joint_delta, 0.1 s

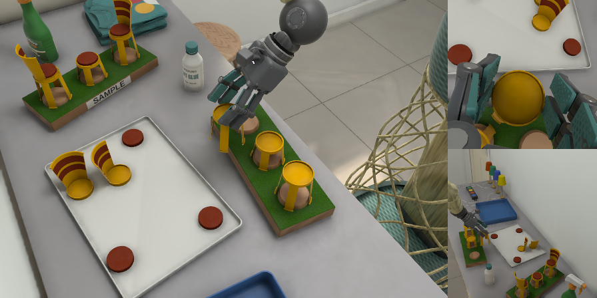R joints 131 29 35 132 51 55 121, 679 -134 180, 63 -6 -77, -10 -99 0, 61. Torso joints 741. Base. Camera 942 434 797, -26 -58 -77, -91 41 0

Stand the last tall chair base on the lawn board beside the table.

R509518489541504549546499 B500500500
